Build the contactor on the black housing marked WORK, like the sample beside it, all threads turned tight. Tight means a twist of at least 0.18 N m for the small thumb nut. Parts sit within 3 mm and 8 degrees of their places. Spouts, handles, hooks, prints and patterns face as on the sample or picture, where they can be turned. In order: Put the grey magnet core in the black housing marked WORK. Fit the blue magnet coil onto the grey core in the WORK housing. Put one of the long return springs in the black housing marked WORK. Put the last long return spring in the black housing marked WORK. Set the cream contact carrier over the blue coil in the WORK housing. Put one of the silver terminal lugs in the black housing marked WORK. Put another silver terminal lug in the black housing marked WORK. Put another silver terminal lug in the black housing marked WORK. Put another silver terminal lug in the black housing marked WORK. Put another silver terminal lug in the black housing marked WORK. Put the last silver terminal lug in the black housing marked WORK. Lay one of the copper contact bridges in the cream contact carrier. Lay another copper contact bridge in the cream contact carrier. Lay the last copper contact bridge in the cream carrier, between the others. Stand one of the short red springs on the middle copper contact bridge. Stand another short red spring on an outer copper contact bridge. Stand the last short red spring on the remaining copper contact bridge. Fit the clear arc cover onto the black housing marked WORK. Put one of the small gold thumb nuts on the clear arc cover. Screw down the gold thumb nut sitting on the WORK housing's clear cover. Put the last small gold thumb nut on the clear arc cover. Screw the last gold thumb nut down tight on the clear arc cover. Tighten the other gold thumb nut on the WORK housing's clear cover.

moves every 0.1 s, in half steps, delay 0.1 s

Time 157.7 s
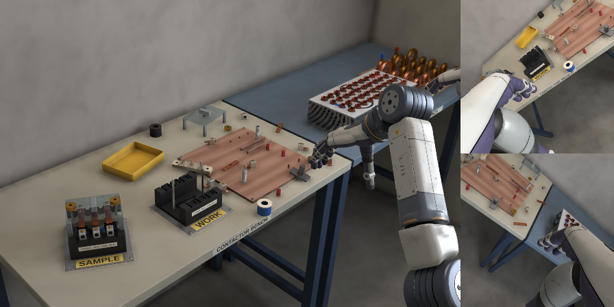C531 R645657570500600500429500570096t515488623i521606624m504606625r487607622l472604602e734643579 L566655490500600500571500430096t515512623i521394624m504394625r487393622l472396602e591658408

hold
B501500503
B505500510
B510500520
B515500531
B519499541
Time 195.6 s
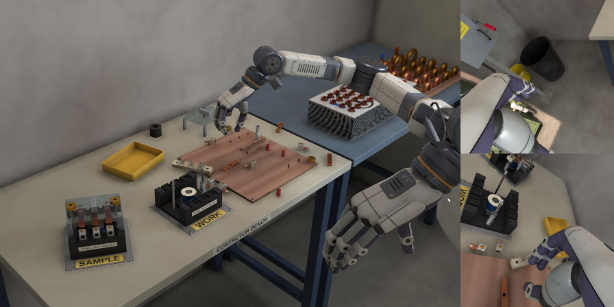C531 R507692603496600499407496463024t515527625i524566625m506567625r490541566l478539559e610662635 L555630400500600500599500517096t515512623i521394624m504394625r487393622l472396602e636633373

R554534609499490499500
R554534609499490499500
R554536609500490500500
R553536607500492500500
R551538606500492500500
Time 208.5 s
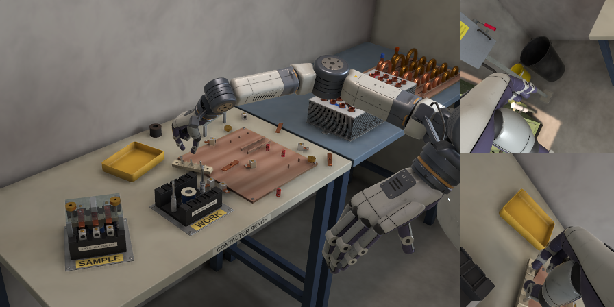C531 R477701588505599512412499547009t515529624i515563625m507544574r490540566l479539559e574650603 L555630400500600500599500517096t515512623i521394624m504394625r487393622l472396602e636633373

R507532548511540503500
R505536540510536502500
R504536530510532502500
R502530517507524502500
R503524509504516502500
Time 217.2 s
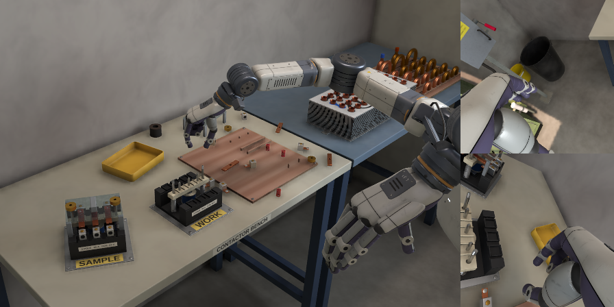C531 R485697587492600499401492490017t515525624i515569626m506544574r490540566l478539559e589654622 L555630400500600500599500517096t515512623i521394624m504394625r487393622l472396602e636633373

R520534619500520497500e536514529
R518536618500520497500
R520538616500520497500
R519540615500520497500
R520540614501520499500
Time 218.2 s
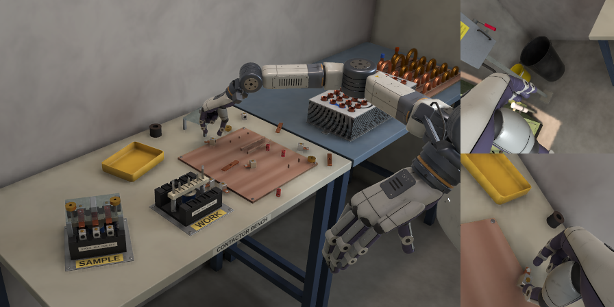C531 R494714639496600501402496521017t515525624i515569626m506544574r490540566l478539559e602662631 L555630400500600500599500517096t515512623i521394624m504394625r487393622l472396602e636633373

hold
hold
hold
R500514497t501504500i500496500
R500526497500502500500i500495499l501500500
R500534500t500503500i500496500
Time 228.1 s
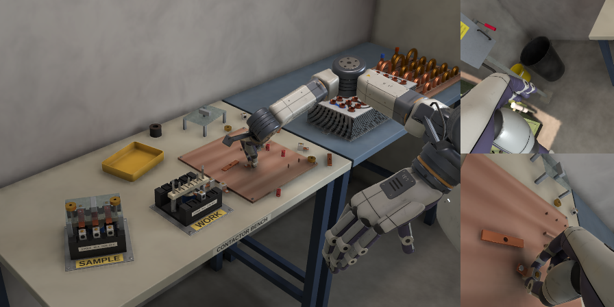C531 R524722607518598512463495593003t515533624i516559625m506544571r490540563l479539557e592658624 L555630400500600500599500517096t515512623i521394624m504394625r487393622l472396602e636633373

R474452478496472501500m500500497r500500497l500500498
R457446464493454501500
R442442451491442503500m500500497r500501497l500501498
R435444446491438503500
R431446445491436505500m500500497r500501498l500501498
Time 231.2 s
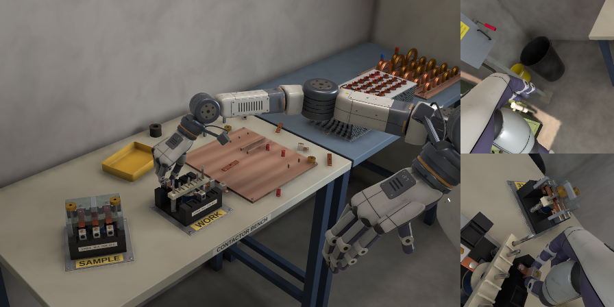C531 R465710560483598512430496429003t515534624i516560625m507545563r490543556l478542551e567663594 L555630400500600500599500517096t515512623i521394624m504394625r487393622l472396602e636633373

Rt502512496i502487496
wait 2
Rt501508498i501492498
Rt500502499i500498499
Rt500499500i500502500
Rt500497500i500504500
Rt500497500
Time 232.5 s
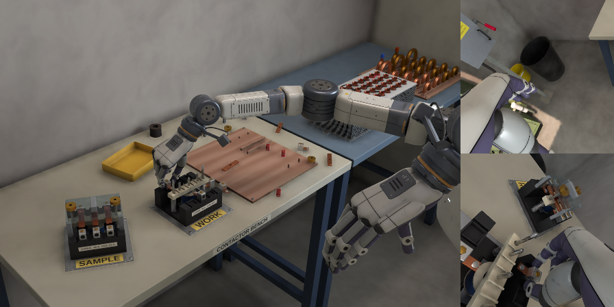C531 R465711560483598512430496429009t515530624i516564625m507544566r490542558l478541553e567664595 L555630400500600500599500517096t515512623i521394624m504394625r487393622l472396602e636633373

R511456506499502499500t500496501i500503500m500500502r500500502
R541444522494506497500m500500502e531466553
R573442538489512494500i499503500m500500502r500500502l501500502
R596448552486516491500m500500502r500500502
R603456553486516488500m500500502r500500502l501498503
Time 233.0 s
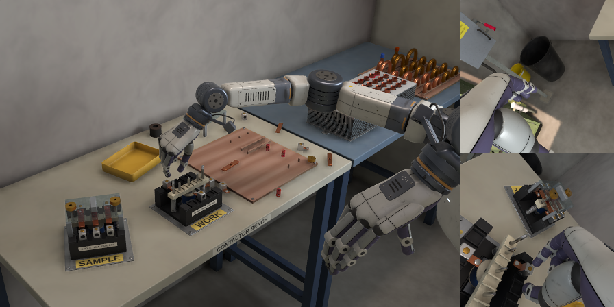C531 R472702563485598509427495432015t515526625i515568625m507544569r490541561l478541555e573659603 L555630400500600500599500517096t515512623i521394624m504394625r487393622l472396602e636633373

R606462553486516488500m500500502r500500502l501499503
R605470552486516488500m500500502r500500502
R599486549488516490500m500500502e586498573
R584512542490512490500m500500502r500499501l500500501e574508557
R549550525493508493500m500500502r500499501e546514534
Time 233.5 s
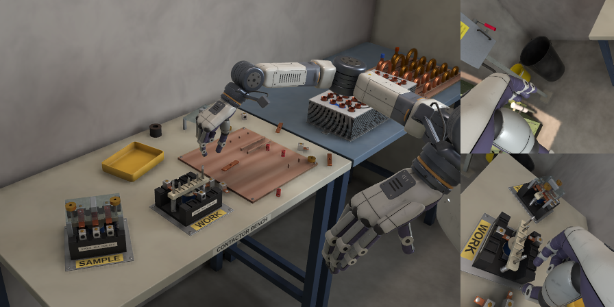C531 R497693575493600500418494443016t515525625i515569625m507543572r490541565l479539559e592657625 L555630400500600500599500517096t515512623i521394624m504394625r487393622l472396602e636633373

R520582509m499500502
R501602501
R499596499r500500501
R500576500
R501550499
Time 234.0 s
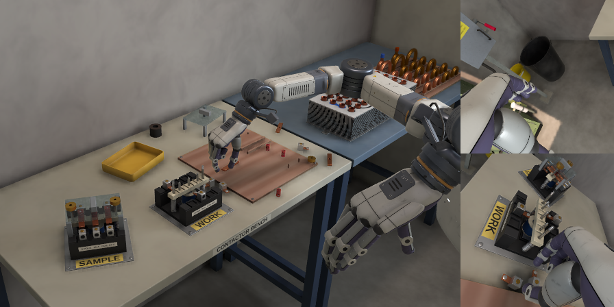C531 R503709578497600497416495446016t515525625i515569625m506543574r490541565l479539560e598662629 L555630400500600500599500517096t515512623i521394624m504394625r487393622l472396602e636633373

R501526499
hold
hold
hold
R497512503501498501500t500502500i500499500
R496526501t500507499i501495499m500501500r500500499l500500499
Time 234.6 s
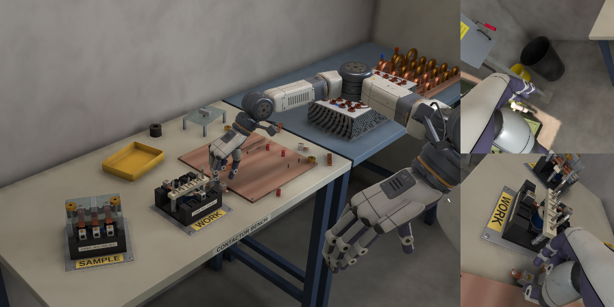C531 R504718578496600497416495446016t515525625i515569625m506543574r490541566l479539560e598664629 L555630400500600500599500517096t515512623i521394624m504394625r487393622l472396602e636633373

R496534501t500504500i500495500r500499500l501500500
R497530500t500505499i500496499r500500499
R499518501t500499500i500499500m500500501r500500501
R500508500t500504499i500497499m501500500r500500499
Rt500498501i500500501m500500501r500500501
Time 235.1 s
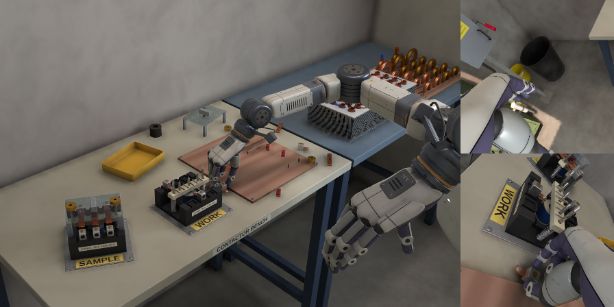C531 R503723578496600497416495446008t515531624i515564625m506544574r490540566l479539559e597665629 L555630400500600500599500517096t515512623i521394624m504394625r487393622l472396602e636633373

Rt500503500i500498500m500500499r500500499l500500499
Rt501508498i501493498m500500497r500500497l500500498
Rt501514496i502487496l500500497
Rm500500497r500500497
R500498500m500500497r500500497l501500497
R500484500i501489497m500500497r500500497
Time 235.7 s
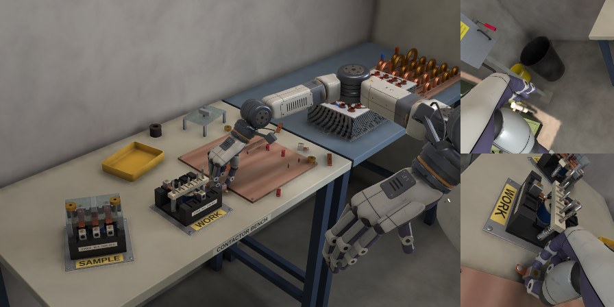C531 R503724578496600497416495446003t515535624i516561624m507544571r490540563l479539557e597666629 L555630400500600500599500517096t515512623i521394624m504394625r487393622l472396602e636633373

R500462500m500500497r500500497l501501498
R497430500500498500500t501512496m500500497r500501497l500500498
R496406498500496500500e497472497
R487390495500492500500i502489496m500500497r500501498l500500498
R479390492500490500500
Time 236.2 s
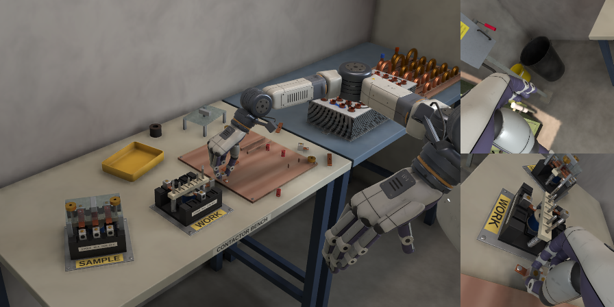C531 R503712578496600497417495445003t515535624i516561625m507544566r490541559l479540553e598663629 L555630400500600500599500517096t515512623i521394624m504394625r487393622l472396602e636633373

R462396489500488500500
R442404486500486500500m500501498r499501498l500501499
R423430480500486500500
R407462475500486500500e417478416
R410514475500488500500r500502499l500501499e421494415
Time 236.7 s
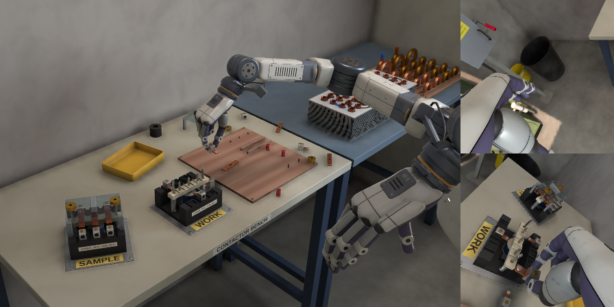C531 R494690576496600497422495438003t515535624i516561625m507545563r490542557l479540552e587656620 L555630400500600500599500517096t515512623i521394624m504394625r487393622l472396602e636633373

R423556480500488500500
R451588489500490500500
R473596495501492501500
R493578501501496501500
R499554501
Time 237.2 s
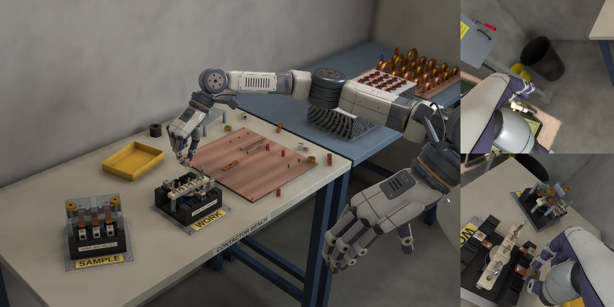C531 R477701571497600496429495429003t515535624i516561625m507545563r490543556l478542551e573660604 L555630400500600500599500517096t515512623i521394624m504394625r487393622l472396602e636633373

R500526500
R500510500
hold
hold
hold
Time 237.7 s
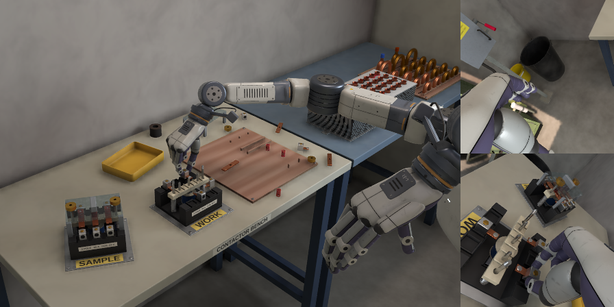C531 R476708571497600497430495429003t515535624i516561625m507545563r490543556l478542551e573664604 L555630400500600500599500517096t515512623i521394624m504394625r487393622l472396602e636633373

R500500500499500499500
R499504501497502497500
R500508503
R500510503
R501510501
hold
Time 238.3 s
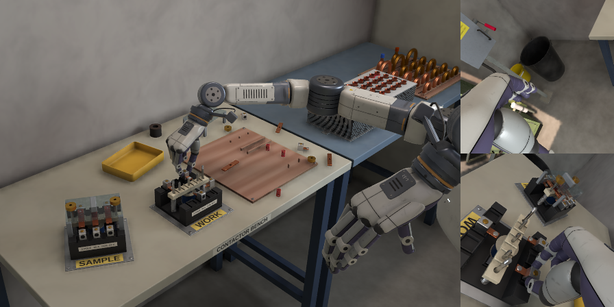C531 R476709571498600495429495430003t515535624i516561625m507545563r490543556l478542551e573665604 L555630400500600500599500517096t515512623i521394624m504394625r487393622l472396602e636633373

R500504500
hold
hold
Rt501511497i501490497
Rt501505499i501495499
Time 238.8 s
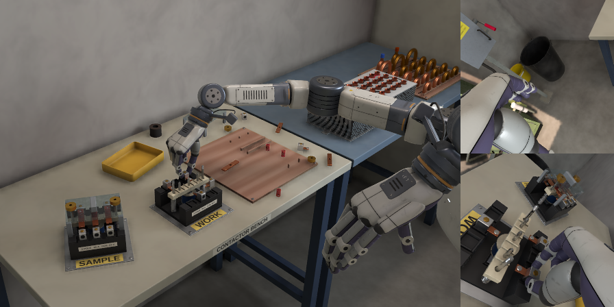C531 R476710572498600495429495430003t515535624i516561625m507545563r490543556l478542551e573665604 L555630400500600500599500517096t515512623i521394624m504394625r487393622l472396602e636633373

Rt500499500i500501500
Rt500497500i500502500
Ri500502500
hold
Rt500498500m500500501r500499501l500500501
R500488500t500497500i500501500m500499505r500498504l500499504
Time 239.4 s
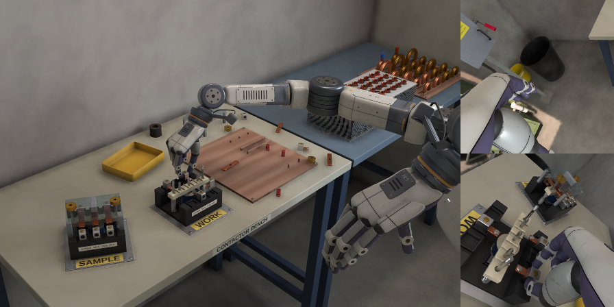C531 R476710572498600495429495430008t515532624i516563625m507545563r490543556l478542551e573665604 L555630400500600500599500517096t515512623i521394624m504394625r487393622l472396602e636633373

R500470500i499502500m500499506l501497504
R518456513500502500500m500499504r500498506l500499504
R547454532500504500500t500496500i499504500m500498504r500499504l500500502e545472559
R574474551500508500500t500495500i500504500m500498504r500500504l501500502
R585502557499508501500r500501503l501500502
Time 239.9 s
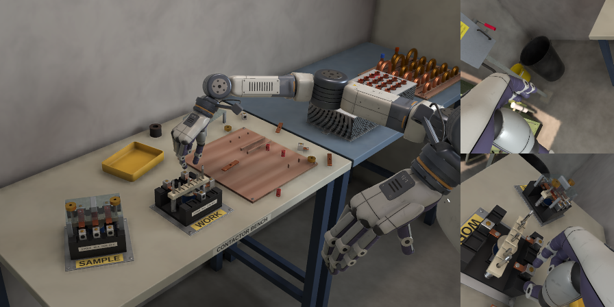C531 R482703575498600496428495431012t515527624i515567625m507542570r490540562l478540556e576662609 L555630400500600500599500517096t515512623i521394624m504394625r487393622l472396602e636633373

R571540548500508500500m500500502r500500502
R547572532r500500502l500500502
R524576513501504499500m499501501
R508560503r500499501
R500532500m500501501l500500501
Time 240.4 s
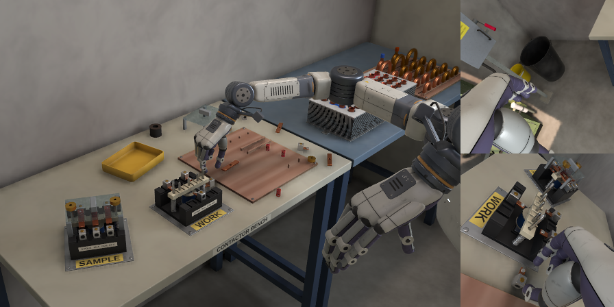C531 R494714583497600496424496435017t515524624i515569625m506542573r490541566l478540559e591665624 L555630400500600500599500517096t515512623i521394624m504394625r487393622l472396602e636633373

Rm500501501
Rm500501501
Rm500501501
hold
R500502500t501504500i500496500
R499516501
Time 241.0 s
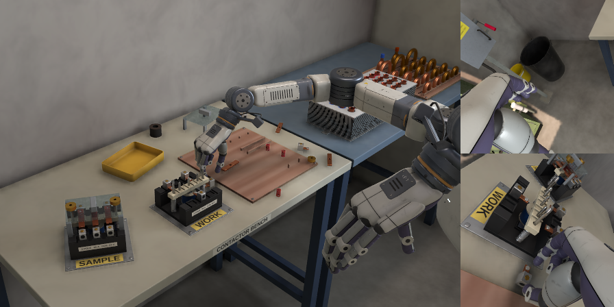C531 R494717583497600496424496435017t515524624i515569625m506544574r490540566l478540559e591666624 L555630400500600500599500517096t515512623i521394624m504394625r487393622l472396602e636633373

R499528501500498503500
R499532501t500502500i500498500
R500526500t500499500i499500500e500504500
R500514500t500502500i500496500e496496498
Re496496498
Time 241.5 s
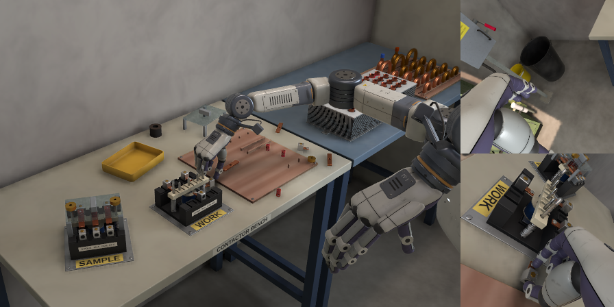C531 R494722584496600496425495434012t515528624i515566625m506544574r490540566l478540559e591668624 L555630400500600500599500517096t515512623i521394624m504394625r487393622l472396602e636633373

Ri500496500
Rt499503500i500496500
Ri500496500
Rt500503500i501495500
Ri501496499
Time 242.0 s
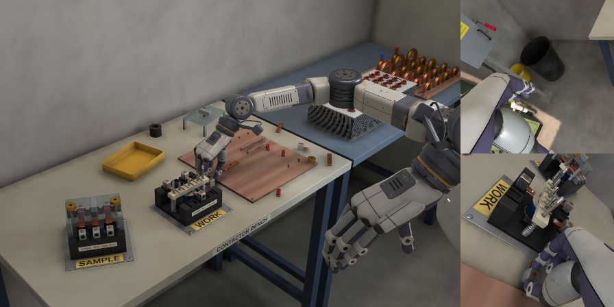C531 R494723584496600496425495434007t515530624i515561626m506544574r490540566l478540559e590667624 L555630400500600500599500517096t515512623i521394624m504394625r487393622l472396602e636633373

Rt501508498i501491497m500500497r500501498l501500498
Rt502514496i502487495r500500497
R500494500m500500497r500500497l501500497
R500478500t502515496i502487496m500500497r500500497
R500452500500504500500m500500497r500500497l500500498
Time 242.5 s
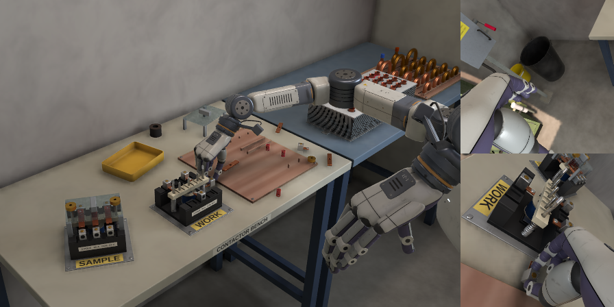C531 R494722584496600496425495434005t515531624i516559625m506544571r490540563l479540557e591667624 L555630400500600500599500517096t515512623i521394624m504394625r487393622l472396602e636633373

R499422499501516499500m500500497r500500497l500500498
R499398496501532499500i502486495m500500497r500500497l500501498
R496390484501548499500
R495394472501558499500m500500497r500501497l500501498e497452494
R488404453501564499500e483446480
